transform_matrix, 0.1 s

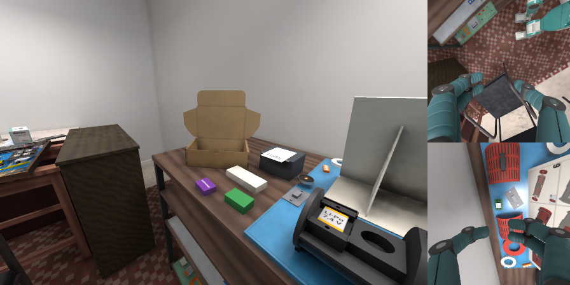R 343 -753 994, 3 -6 -100, -41 91 -7, 27, tips 0 -23 130, 12 22 131, -12 22 131. L 359 260 985, 0 0 -100, -99 15 0, 53, tips 0 36 146, 12 -35 146, -12 -34 147. Base. Head -9 19. Camera 200 -15 1081, 93 -15 -32, -16 -99 0
right matrix: -0.910 -0.414 0.035 0.343 -0.416 0.908 -0.058 -0.753 -0.008 -0.067 -0.998 0.994; gripper: 0.027; thumb: 0.000 -0.023 0.130; index: 0.012 0.022 0.131; middle: -0.012 0.022 0.131
left matrix: -0.155 -0.988 -0.004 0.359 -0.988 0.155 0.002 0.260 -0.001 0.004 -1.000 0.985; gripper: 0.053; thumb: 0.000 0.036 0.146; index: 0.012 -0.035 0.146; middle: -0.012 -0.034 0.147
base: 0.000 0.000 0.000
head: -0.164 0.329

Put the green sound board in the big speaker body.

right matrix: -0.917 -0.398 0.034 0.342 -0.400 0.915 -0.058 -0.758 -0.008 -0.067 -0.998 0.961; thumb: 0.000 -0.023 0.129
left matrix: -0.155 -0.988 -0.005 0.359 -0.988 0.155 0.002 0.260 -0.001 0.005 -1.000 0.985; thumb: 0.000 0.035 0.146; index: 0.012 -0.034 0.146
